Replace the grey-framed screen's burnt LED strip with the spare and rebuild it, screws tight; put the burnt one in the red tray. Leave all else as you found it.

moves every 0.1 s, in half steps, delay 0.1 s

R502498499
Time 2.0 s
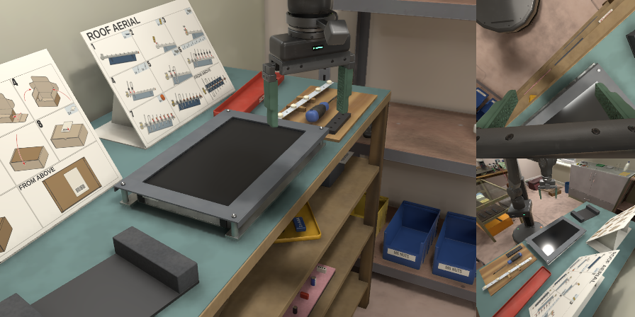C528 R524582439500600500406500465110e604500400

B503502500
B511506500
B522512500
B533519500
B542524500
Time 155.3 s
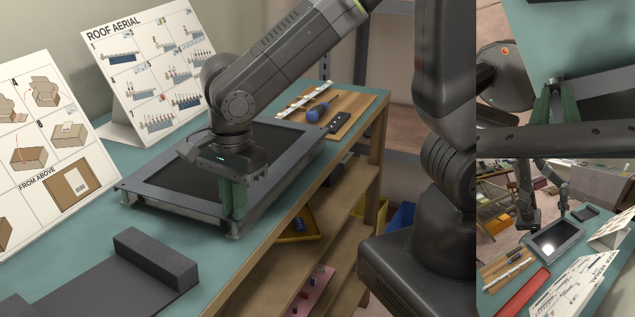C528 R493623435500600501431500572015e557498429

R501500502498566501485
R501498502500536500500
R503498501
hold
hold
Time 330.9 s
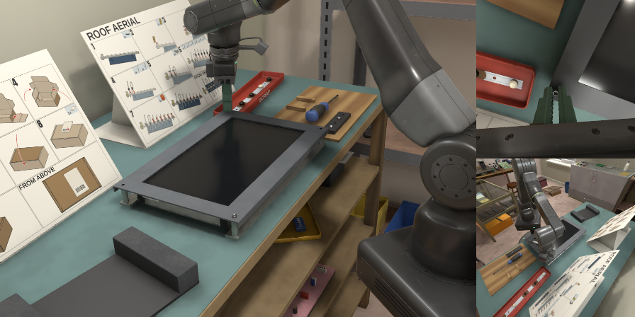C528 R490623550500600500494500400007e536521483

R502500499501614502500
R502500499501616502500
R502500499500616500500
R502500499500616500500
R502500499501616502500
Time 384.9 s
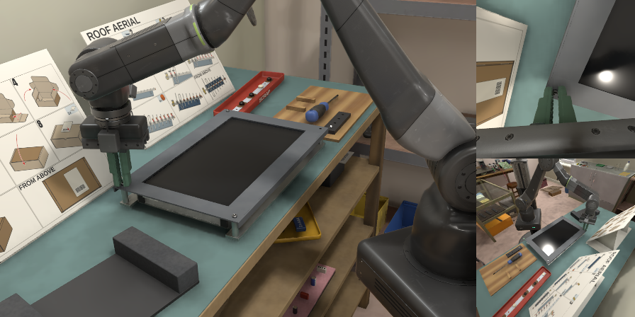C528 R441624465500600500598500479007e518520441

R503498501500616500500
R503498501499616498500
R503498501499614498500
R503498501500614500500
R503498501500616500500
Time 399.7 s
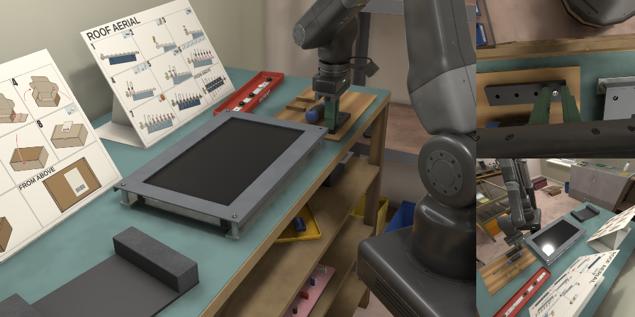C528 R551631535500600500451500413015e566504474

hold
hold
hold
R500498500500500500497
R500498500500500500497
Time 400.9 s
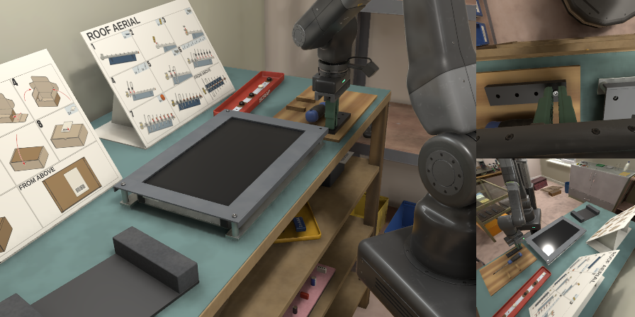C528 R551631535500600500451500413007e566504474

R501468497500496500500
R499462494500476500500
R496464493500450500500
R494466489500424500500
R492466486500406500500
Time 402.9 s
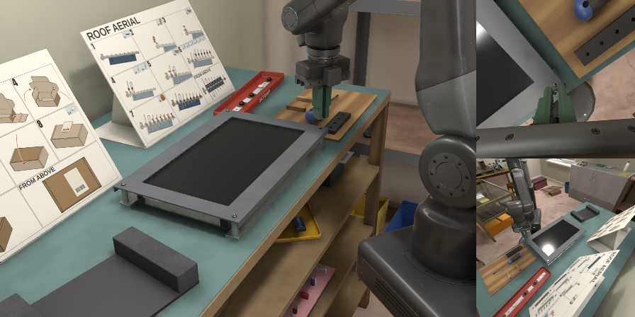C528 R542618519500600500590500544007e570498456

hold
R500512500
R500524500
R501524497
R501516497
R502508499
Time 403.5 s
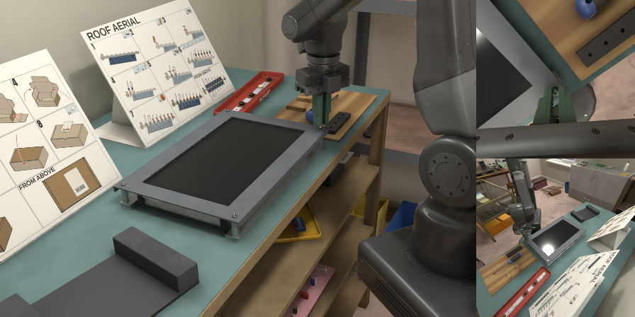C528 R542622519500600500590500544007e569499458

R500506500
R502504499
hold
hold
R500500500500548500500
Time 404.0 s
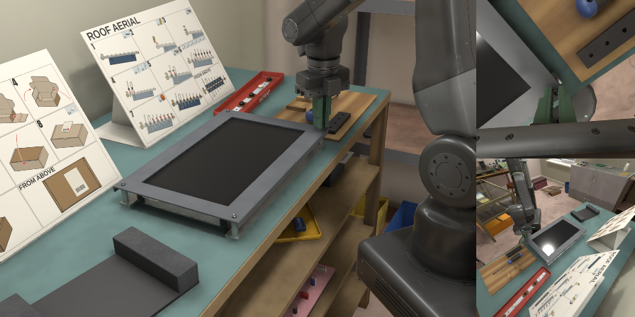C528 R542623519500600500590500544007e568499459

R500500500500596500500
R500500500501614502500
R500500500501616502500
R500500500499616503500
R500500500498616501500
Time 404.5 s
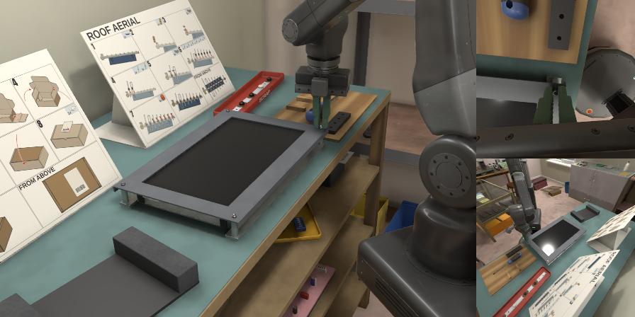C528 R542623519500600500595500468007e568499459

R500500500500616500500
R500500500500616500500
R500500500500616500500
R500500500500616500500
R500500500500616500500
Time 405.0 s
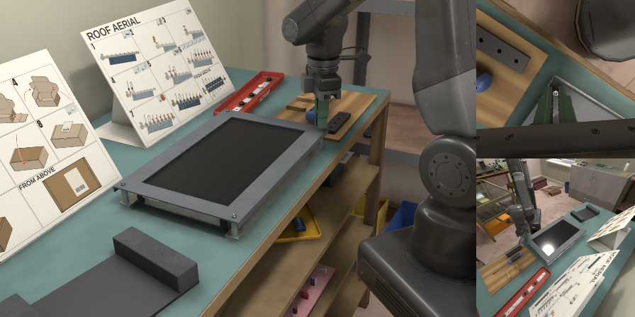C528 R542623519500600500504500400007e568499460

R500500500500616500500
R500500500500616500500
R500500500501618502500
R500500500501618502500
R500500500500616500500
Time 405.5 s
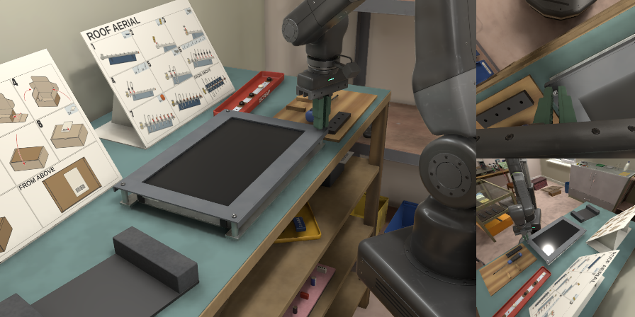C528 R542623519500600500413500451007e568499460

R500500500500616500500
R500500500501616502500
R500500500501616502500
R500500500500616500500
R500500500500616500500
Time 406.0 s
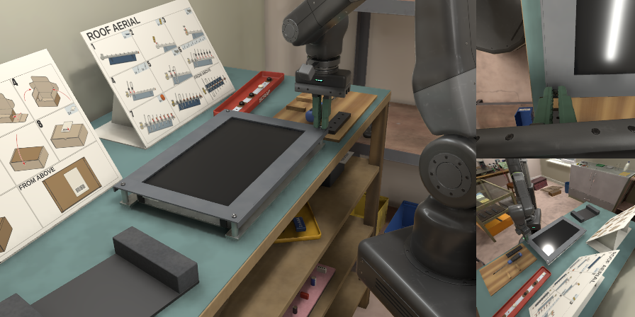C528 R542623519500600500416500554007e568499459

R500500500501616502500
R500500500501616502500
R500500500500616500500
R500500500500616500500
R500500500501612502500
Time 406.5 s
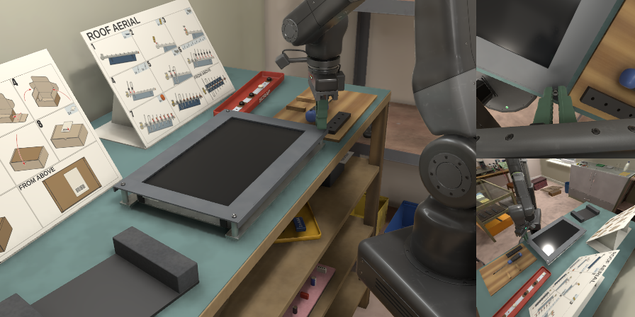C528 R542623519500600500509500600007e568499460

R500500500501592502500
R500500500500566500508
R500500500500536500500
hold
hold
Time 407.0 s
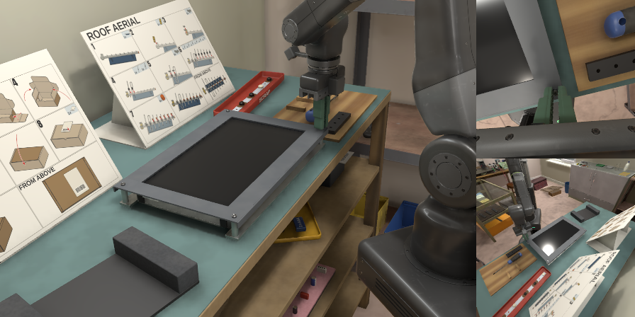C528 R542623519500600500566500575011e568499460

R502500499500492500500
R502500499500452500500
R502500499500408500500
R501498497500388500500
R501498497500386500500
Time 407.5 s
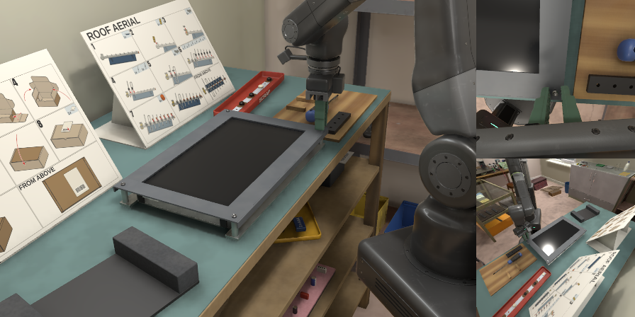C528 R542623520500600500526500597015e568499460

R502498499500386500500
R500500500500386500500
R500500500500384500500
R500500500500384500500
R502498499500384500500
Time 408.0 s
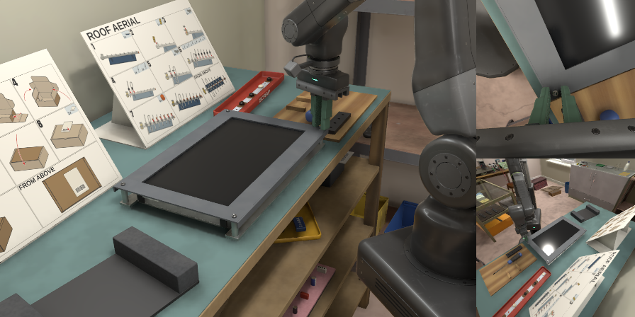C528 R542623519500600500427500569015e568499460

R502498499500384500500
R502500499500386500500
R502500499500386500500
R501500497500384500500
R499498498500384500500
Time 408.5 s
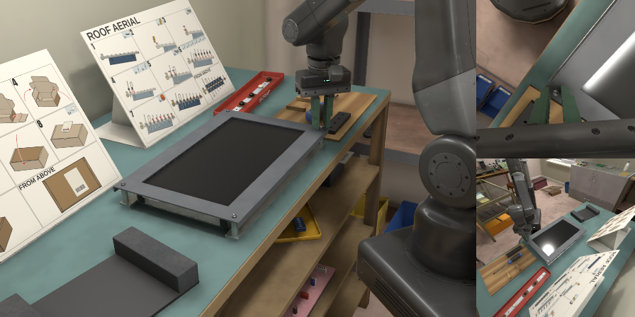C528 R542623519500600500405500468015e568499460

R500498500500386500500
R502500499500386500500
R502500499500384500500
R502500499502384499500
R500498500502386499500
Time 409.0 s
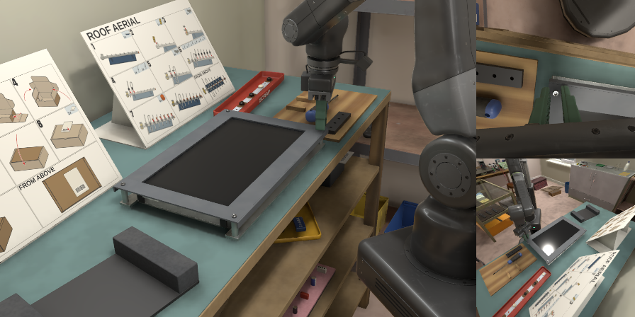C528 R542623519500600500484500401015e568499460

R499498498500386500500
R500500500500384500500
R502500499500384500500
R502498499500384500500
R502498499500384500500
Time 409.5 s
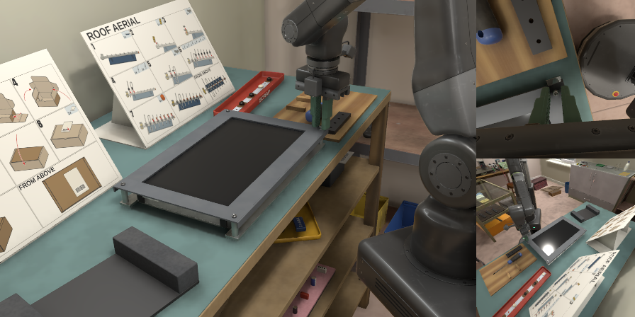C528 R542623519500600500580500440015e568499460

R502500499500386500500
R502500499500390500500
R500500500500408500500
R500498500500434500485
R501498497500466500500
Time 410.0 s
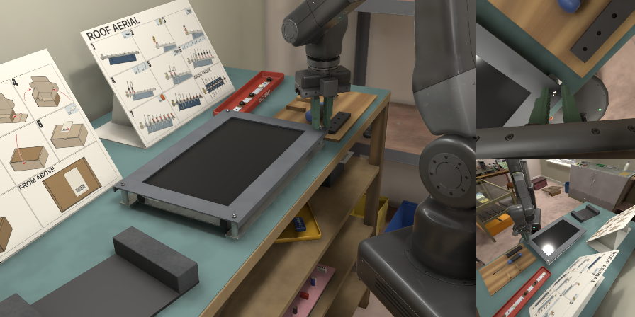C528 R542623520500600500595500531015e568499460

R501498497501488502500
hold
R500500500
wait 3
R500500500500548500500
R500500500500596500500
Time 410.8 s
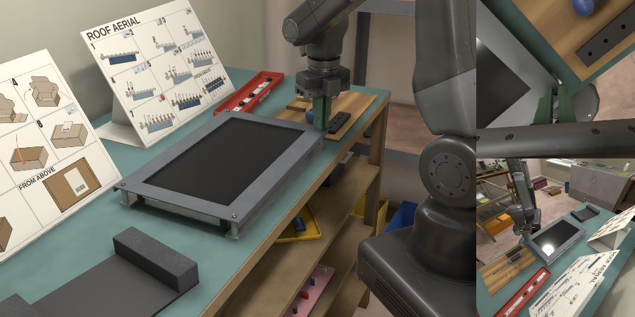C528 R542623519500600500592500540007e568499460

R500500500500614500500
R500500500500616500500
R500500500500616500500
R500500500500614500500
R500500500501614502500
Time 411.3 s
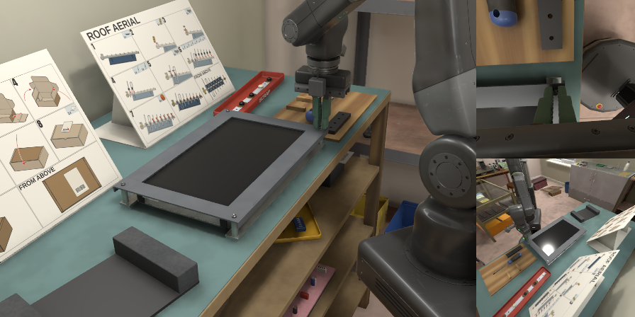C528 R542623519500600500583500444007e568499460

R500500500501616502500
R502500499500616500500
R502500499500616500500
R502500499500616500500
R502500499500614500500
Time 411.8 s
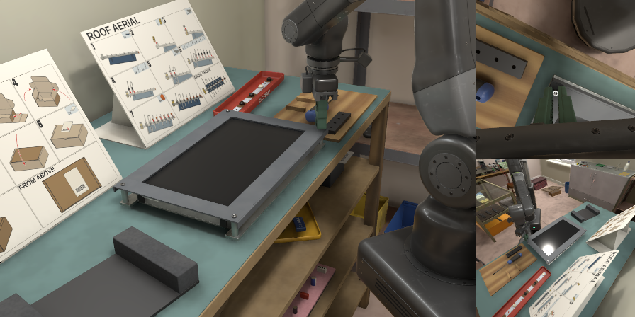C528 R542623519500600500490500401007e568499460

R502500499501614502500
R502500499501616502500
R500500500500616500500
R500500500498614501500
R500500500501614502500
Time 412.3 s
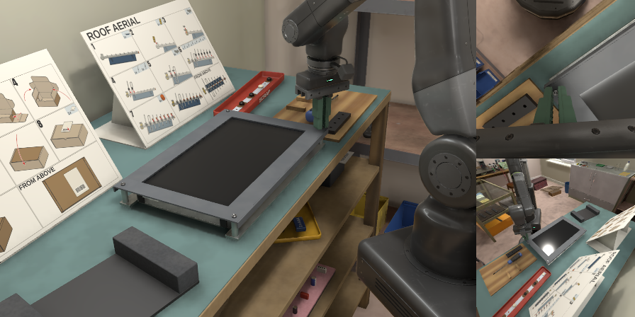C528 R542623519500600500407500463007e568499460

R500500500500616500500
R500500500500616500500
R500500500501616502500
R500500500501616502500
R500500500500614500500
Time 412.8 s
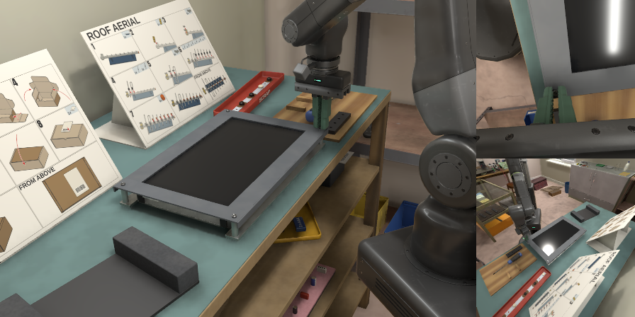C528 R542623519500600500423500564007e568499460

R500500500500614500500
R500500500501616502500
R500500500501616502500
R500500500500610500500
R500500500500590500500
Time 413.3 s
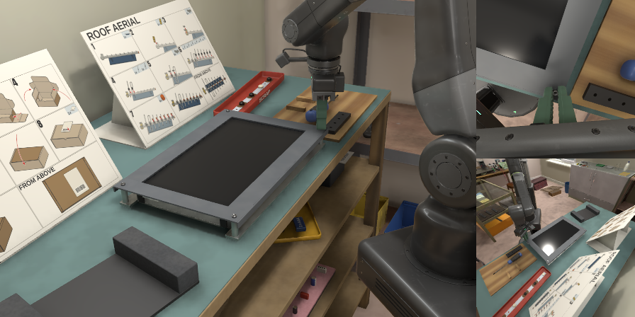C528 R542623519500600500510500599007e568499460

R500500500500566500510
R500500500500536500508
hold
hold
hold
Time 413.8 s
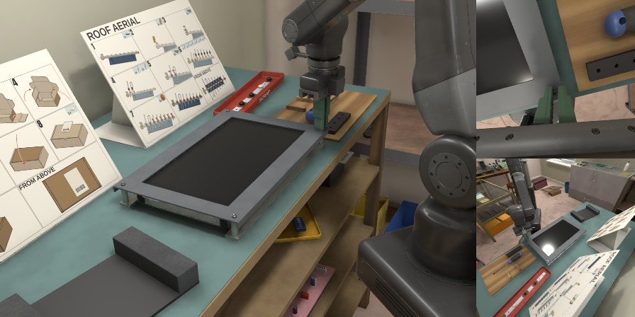C528 R542624519500600500566500575007e568499460

hold
R502498499500492500500
R502498499500452500500
R502500499501410502500
R501500497501390502500
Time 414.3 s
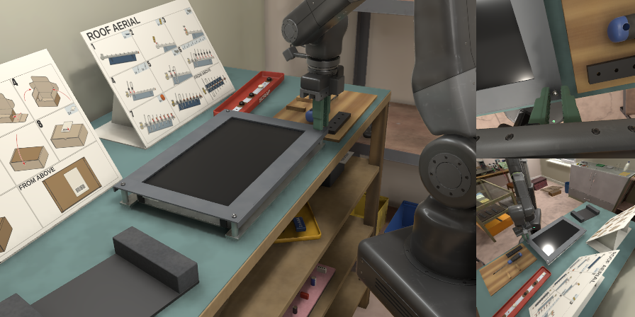C528 R542623520500600500561500579015e568499460

R501498497502386499500
R500498500502384499500
R500500500500384500500
R502500499500384500500
R502500499500386500500
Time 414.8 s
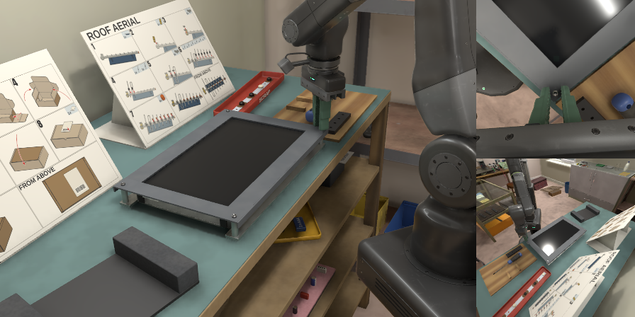C528 R542624519500600500453500588015e568499460

R502500499500386500500
R500500500500384500500
R500498500500384500500
R502498499502386499500
R502498499502386499500
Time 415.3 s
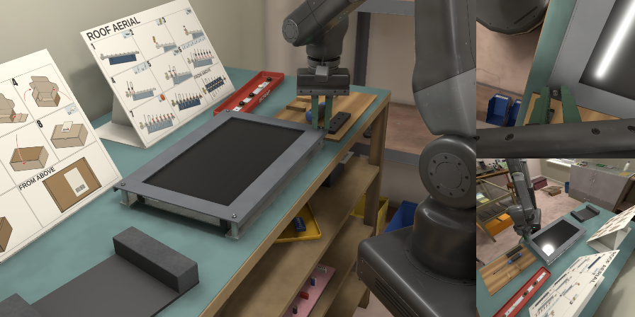C528 R542624520500600500400500500015e568499460

R501500497500384500500
R499500498500384500500
R500500500500384500500
R502498499502384499500
R502498499502386499500
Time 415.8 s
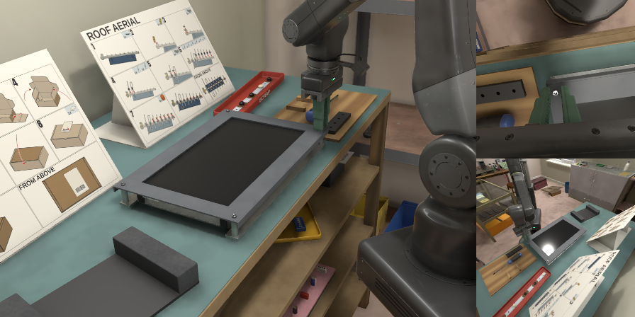C528 R542624519500600500454500411015e568499460

R502498499500386500500
R500500500500384500500
R500500500500384500500
R502500499502386499500
R502500499502386499500
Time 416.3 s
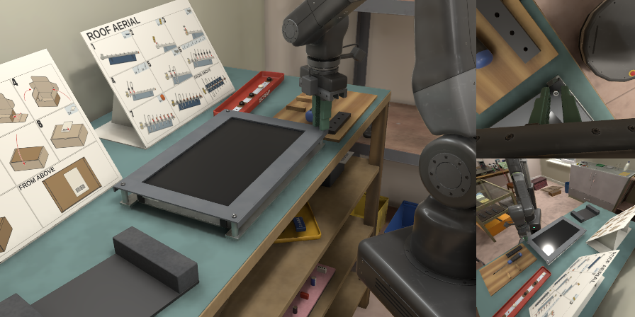C528 R542624519500600500556500417015e568499460

R501498497500384500500
R499498498500384500500
R500500500500390500500
R502500499500410500500
R502498499500434500485
